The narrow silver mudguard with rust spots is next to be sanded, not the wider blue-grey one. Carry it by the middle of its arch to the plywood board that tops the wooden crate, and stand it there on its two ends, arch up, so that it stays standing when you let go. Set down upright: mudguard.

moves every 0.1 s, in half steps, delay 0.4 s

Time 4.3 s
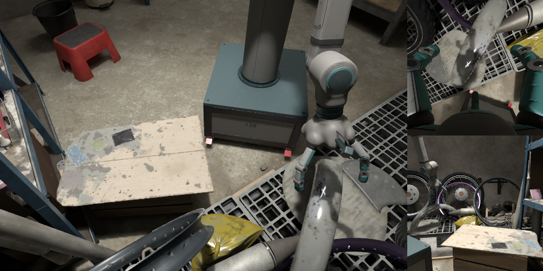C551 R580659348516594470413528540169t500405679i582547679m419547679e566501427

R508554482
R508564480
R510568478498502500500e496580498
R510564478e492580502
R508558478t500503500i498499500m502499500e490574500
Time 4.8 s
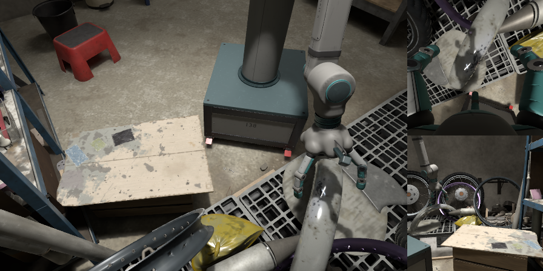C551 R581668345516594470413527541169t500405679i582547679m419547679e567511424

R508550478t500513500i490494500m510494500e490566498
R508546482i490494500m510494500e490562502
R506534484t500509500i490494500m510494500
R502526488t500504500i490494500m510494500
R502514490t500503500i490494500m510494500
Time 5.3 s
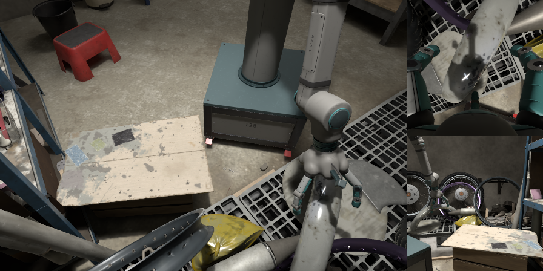C551 R583685340515594470413527541165t500407679i580546679m420546679e565531423

Rt500505500i490494500m510494500
Rt500508500i496498500m504498500
R500500500t500509500i494497500m506497500
Rt500509500i490494500m510494500
Rt500508500i490494500m510494500
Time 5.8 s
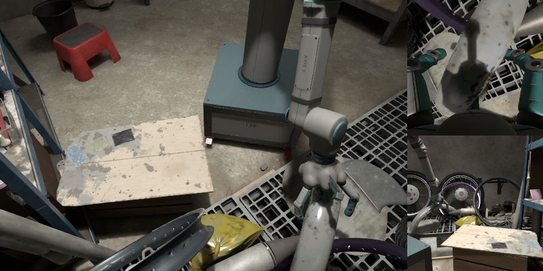C551 R585692337515594469413527541131t500421679i564536679m437536679e563539423

Rt500510500i490494500m510494500
Rt500512500i490494500m510494500
Rt500512500i490494500m511494500
Rt500501500i497497500m503499500
Rt500508499i491493497m509494497
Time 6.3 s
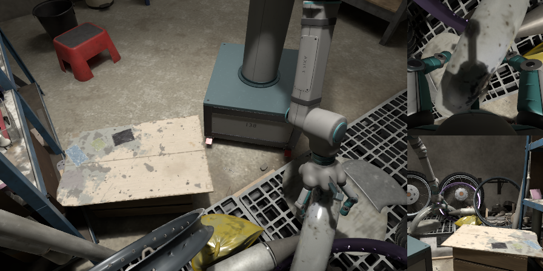C551 R585692337515594469413528541104t500434679i552530679m448530679e563539423

Rt500517496i481487493m518488493
Rt500523494i476484490m524485490
Rt500522495m518487493
Rt500526494i486484494m512488495
Ri489485496m508489497
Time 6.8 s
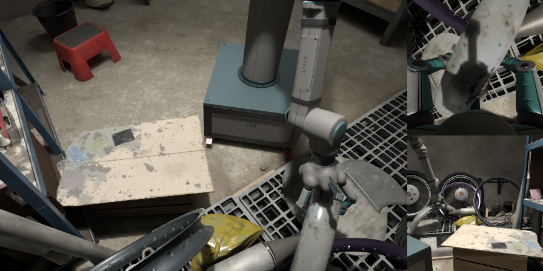C551 R585692337516594469413528541084t500440679i541527678m460525678e563540424

hold
hold
hold
hold
hold
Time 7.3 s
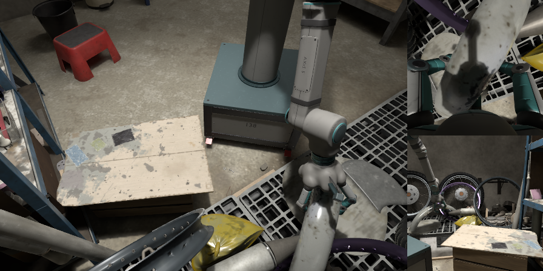C551 R585693337516594469413528541060t500443678i525524674m479519672e563540424

R500494506
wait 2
R498494500
hold
R498494500
R500488500
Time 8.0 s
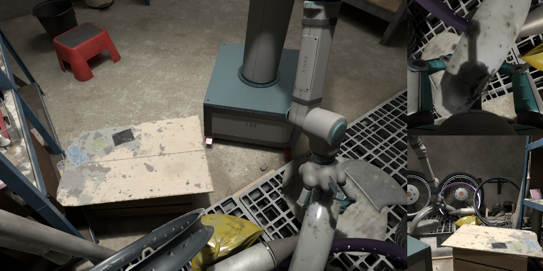C551 R585692338515594469413528541060t500443678i524524674m480519672e564539424

R500480500
R500466498
R500456498
R500446498500500500500
R500450502
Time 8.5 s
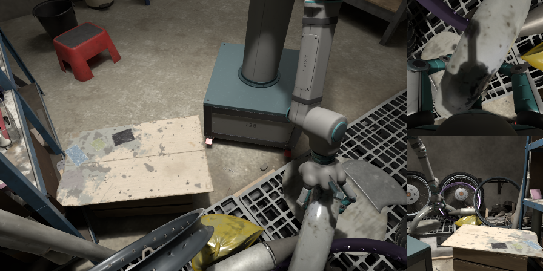C551 R585691338515594469413528541059t500444678i523525674m480519672e564537423

R500462502
R500476502
hold
hold
hold
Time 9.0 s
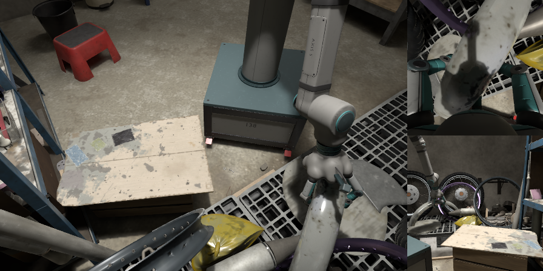C551 R585680338515594469413527541059t500444678i523525673m481519672e565526422

hold
R500494498
R500496496
R500498494
hold
hold
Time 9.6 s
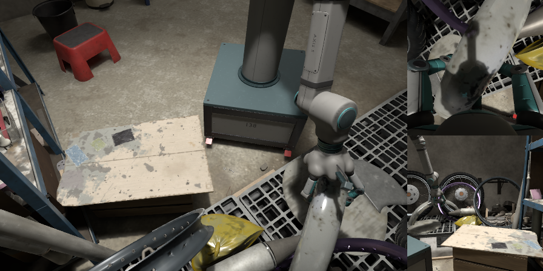C551 R585679338515594470413527541059t500444678i523525673m481519672e565524422

Ri494483495m503491498
hold
R500484500
R500470500
R502448498
R502432500
